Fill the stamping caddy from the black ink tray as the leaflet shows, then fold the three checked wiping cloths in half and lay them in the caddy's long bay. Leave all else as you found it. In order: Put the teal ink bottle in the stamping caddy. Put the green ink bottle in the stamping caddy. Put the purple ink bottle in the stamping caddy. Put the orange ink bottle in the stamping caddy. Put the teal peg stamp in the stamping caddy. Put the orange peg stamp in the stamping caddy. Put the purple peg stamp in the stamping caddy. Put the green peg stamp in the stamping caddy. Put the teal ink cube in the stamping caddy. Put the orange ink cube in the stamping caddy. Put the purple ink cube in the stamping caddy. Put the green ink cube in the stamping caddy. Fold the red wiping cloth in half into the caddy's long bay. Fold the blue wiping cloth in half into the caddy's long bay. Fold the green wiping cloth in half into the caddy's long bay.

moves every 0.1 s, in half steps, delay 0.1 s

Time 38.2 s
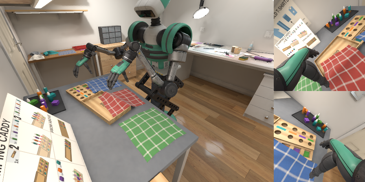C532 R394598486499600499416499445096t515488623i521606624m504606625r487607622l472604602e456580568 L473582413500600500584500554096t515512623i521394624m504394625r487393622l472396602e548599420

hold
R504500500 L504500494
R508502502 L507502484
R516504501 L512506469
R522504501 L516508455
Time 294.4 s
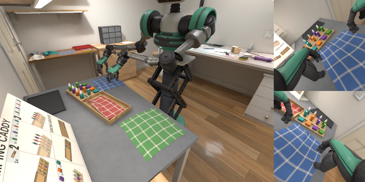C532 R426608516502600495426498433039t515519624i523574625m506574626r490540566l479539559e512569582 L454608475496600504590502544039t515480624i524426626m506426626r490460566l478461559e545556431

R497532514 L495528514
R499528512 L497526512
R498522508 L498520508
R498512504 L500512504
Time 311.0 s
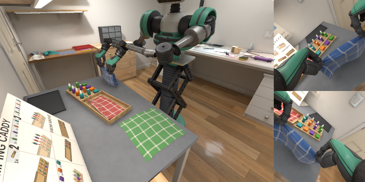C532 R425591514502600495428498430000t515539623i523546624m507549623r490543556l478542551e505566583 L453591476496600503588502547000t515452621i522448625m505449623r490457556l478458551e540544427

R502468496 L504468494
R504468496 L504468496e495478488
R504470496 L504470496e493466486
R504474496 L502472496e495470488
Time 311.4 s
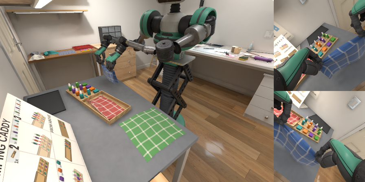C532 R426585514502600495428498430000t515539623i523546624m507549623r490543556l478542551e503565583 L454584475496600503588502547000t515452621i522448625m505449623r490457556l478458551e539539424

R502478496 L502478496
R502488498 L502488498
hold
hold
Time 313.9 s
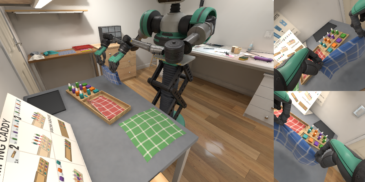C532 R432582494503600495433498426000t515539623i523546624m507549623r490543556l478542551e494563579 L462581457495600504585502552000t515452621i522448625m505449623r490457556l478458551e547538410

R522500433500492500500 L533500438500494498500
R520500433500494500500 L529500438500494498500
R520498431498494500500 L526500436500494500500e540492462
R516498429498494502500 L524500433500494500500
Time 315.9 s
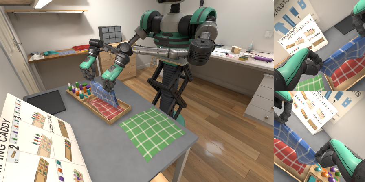C532 R427581426503600496444499417000t515539623i523546624m507549623r490543556l478542551e473561521 L462582392496600503577501564000t515452621i522448625m505449623r490457556l478458551e568534391

R466504462 L468502464
R470506468 L472504468e477490511
R474508473 L476506473
R479510477 L479508479
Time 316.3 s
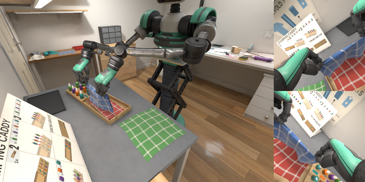C532 R421582419503600496444499417000t515539623i523546624m507549623r490543556l478542551e472557514 L457582386495600503577501564000t515452621i522448625m505449623r490457556l478458551e564533393

R481512481 L481510481
R483512485 L485510485
R487514489 L491512488
R494514494 L494514494
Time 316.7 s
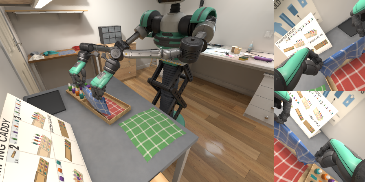C532 R417585415503600496444498417000t515539623i523546624m507549623r490543556l478542551e472553508 L453585382495600503577502564000t515452621i522448625m505449623r490457556l478458551e560533395

R498514498 L498514496
R498510500
hold
hold
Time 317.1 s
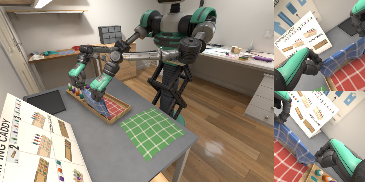C532 R416587414503600496444498417000t515539623i523546624m507549623r490543556l478542551e472554507 L453587381495600503577502564000t515452621i522448625m505449623r490457556l478458551e560534396

hold
hold
L500500500
hold
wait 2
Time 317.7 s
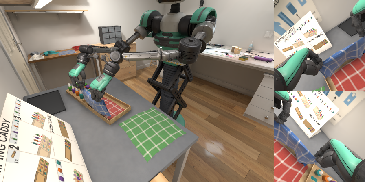C532 R416587414503600496444498417000t515539623i523546624m507549623r490543556l478542551e472554507 L452587381495600503577502564000t515452621i522448625m505449623r490457556l478458551e560534396

hold
R502490502 L502490500
R502482502 L502482502
R502476502 L502476504
R502476502 L502476504
R504476504 L502476504
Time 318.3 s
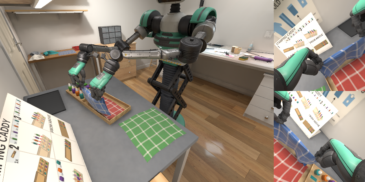C532 R417584415503600496444498417000t515539623i523546624m507549623r490543556l478542551e472553508 L453584382495600503577502564000t515452621i522448625m505449623r490457556l478458551e560533396

R504476504 L502476506
R506478508 L505478510
R511482511 L509482512
R515486517 L515486517
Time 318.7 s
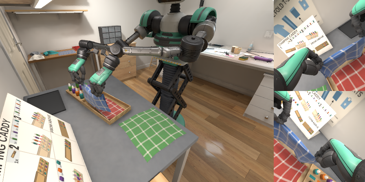C532 R418579416503600496444498417000t515539623i523546624m507549623r490543556l478542551e471553509 L454579383495600503577502564000t515452621i522448625m505449623r490457556l478458551e561531394

R519488523 L521490523
R524492527 L524494527
R526496529 L524498529
R524500527 L524498529e517496489
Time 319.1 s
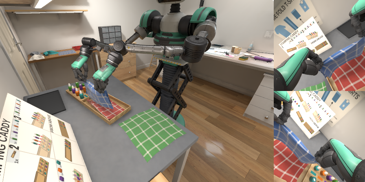C532 R422577420503600496444498417000t515539623i523546624m507549623r490543556l478542551e471556513 L457577387495600503577502564000t515452621i522448625m505449623r490457556l478458551e564532392

R524500527 L526500527
R524500527 L526498527
R526500529 L526500529
R524498529 L524498529
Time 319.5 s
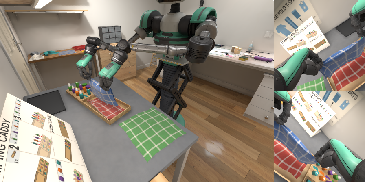C532 R427577425502600495444498417000t515539623i523546624m507549623r490543556l478542551e472560520 L462577393495600503577502564000t515452621i522448625m505449623r490457556l478458551e568532390

R524498527 L524500527
R524500527 L524502527
R526502527 L524502527
R521502523 L521502521
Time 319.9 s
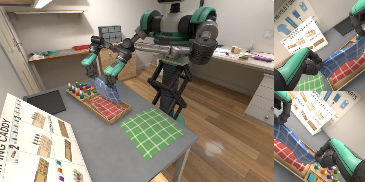C532 R432577431503600495444498417000t515539623i523546624m507549623r490543556l478542551e473563526 L467577399495600503577502564000t515452621i522448625m505449623r490457556l478458551e572533389

R515502519 L517502517
R511502513 L513502515
R511504511 L511502513
R511504511 L511504511
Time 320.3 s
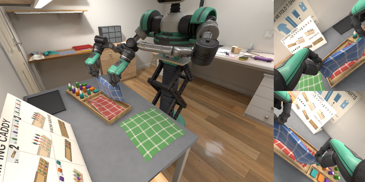C532 R435578435503600496444498417000t515539623i523546624m507549623r490543556l478542551e475565530 L471578403495600503577502564000t515452621i522448625m505449623r490457556l478458551e574534388

R511504511 L511506511
R511504511 L511506511
R509504510 L509504510e502496498
R504502508 L504502506
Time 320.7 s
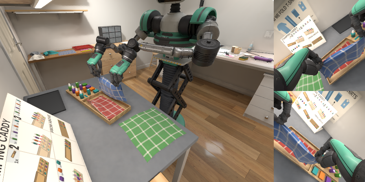C532 R438579438503600496444498417000t515539623i523546624m507549623r490543556l478542551e476566534 L473579405495600503577502564000t515452621i522448625m505449623r490457556l478458551e575534388

hold
hold
hold
hold
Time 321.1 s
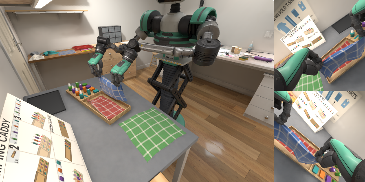C532 R438580438503600496444498417000t515539623i523546624m507549623r490543556l478542551e476566534 L474579406495600503577502564000t515452621i522448625m505449623r490457556l478458551e575534388

hold
hold
hold
hold
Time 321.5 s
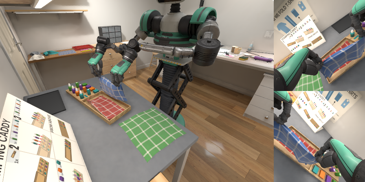C532 R438579438503600496444498417000t515539623i523546624m507549623r490543556l478542551e476566534 L474579406495600503577502564000t515452621i522448625m505449623r490457556l478458551e575534388

hold
hold
hold
hold
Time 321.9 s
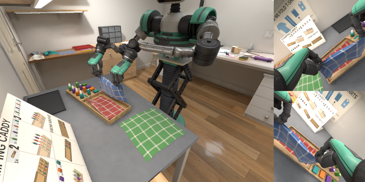C532 R438579438503600496444498417000t515539623i523546624m507549623r490543556l478542551e476566534 L474579406495600503577502564000t515452621i522448625m505449623r490457556l478458551e575534388

hold
hold
hold
R500508500 L500506500
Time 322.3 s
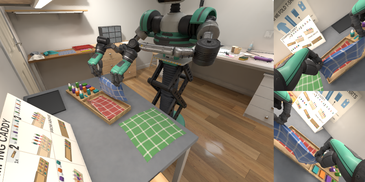C532 R438579438503600496444498417000t515539623i523546624m507549623r490543556l478542551e476566534 L474579406495600503577502564000t515452621i522448625m505449623r490457556l478458551e575534388

R498516500 L498514500
R498520500 L498520502
R496520500 L496520502
R496520500 L498520500
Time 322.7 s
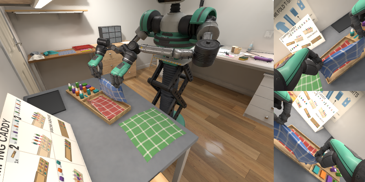C532 R438583438503600496444498417000t515539623i523546624m507549623r490543556l478542551e477567535 L473583406495600503577502564000t515452621i522448625m505449623r490457556l478458551e575535388

R496520500500500498500 L498520498
R498520498 L498522498500500498500
R498520496502500500500 L498522498502500498500
R496520496502500500500 L500520498
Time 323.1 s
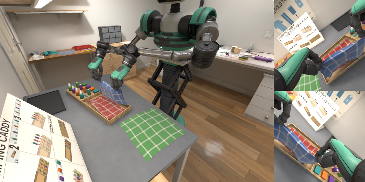C532 R437587438504600496444499417000t515539623i523546624m507549623r490543556l478542551e477568535 L473587405496600503577501564000t515452621i522448625m505449623r490457556l478458551e574537389

R496518494502500500500 L500520498
R496518494502500498500 L498520498502500498500
R494518492502500498500 L498520498
R494518492502500498500 L496520498502500498500
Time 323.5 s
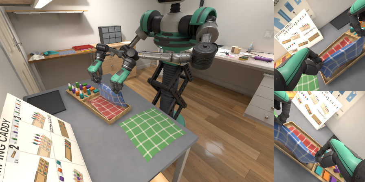C532 R436591437505600498444501417000t515539623i523546624m507549623r490543556l478542551e478568533 L472591405497600505577499564000t515452621i522448625m505449623r490457556l478458551e574539390

R494518492502500500500 L496520496
R491516490504500500500 L496518494502500498500
R491514488504500498500 L494516492502500498500
R491512488 L493516490504498496500
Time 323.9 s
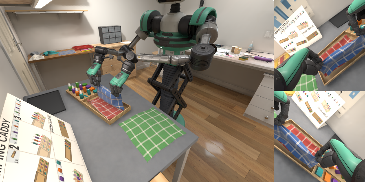C532 R434595435506600500444504417000t515539623i523546624m507549623r490543556l478542551e477567530 L471596404499600506577497564000t515452621i522448625m505449623r490457556l478458551e573540391

R494512492502500498500 L494514492
R496508496502500500500 L496508496
hold
hold
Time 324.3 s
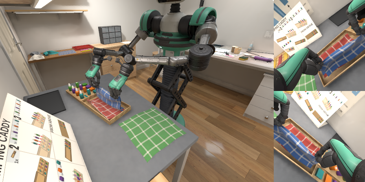C532 R433597433507600501444505417000t515539623i523546624m507549623r490543556l478542551e477567528 L470598403500600507577495564000t515452621i522448625m505449623r490457556l478458551e572541392

R500498500
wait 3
R500500500 L500500498
R498504496 L496504494502500498500e494492498
R493510490502500498500 L491508490
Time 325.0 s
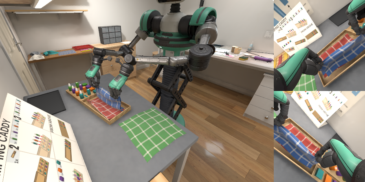C532 R433597433507600501444505417000t515539623i523546624m507549623r490543556l478542551e477567528 L470598403500600507576495564000t515452621i522448625m505449623r490457556l478458551e571540392

R491512488504500498500 L489508487502500498500
R491512488504500498500 L489508485502502498500
R491512488504500498500 L489510487502500496500
R491512488 L489510487502500498500
